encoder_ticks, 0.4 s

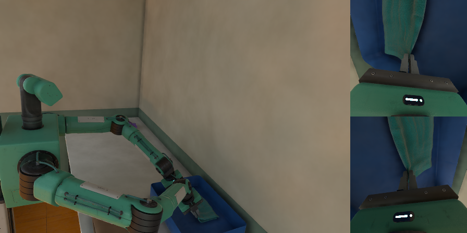R joints 85 43 -103 88 -120 54 -32, 750 -268 42, 52 1 -85, 85 0 52, 4. L joints 89 2 -110 68 65 -61 -12, 746 -70 41, 51 -1 -86, -86 1 -51, 4. Torso joints 594. Base. Camera 137 -1111 889, 43 84 -32, 90 -42 11
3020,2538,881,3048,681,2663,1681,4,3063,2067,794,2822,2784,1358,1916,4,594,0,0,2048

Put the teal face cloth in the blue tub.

3007,2549,878,3072,654,2656,1706,0,3057,2073,784,2851,2755,1359,1954,0,594,0,0,2048
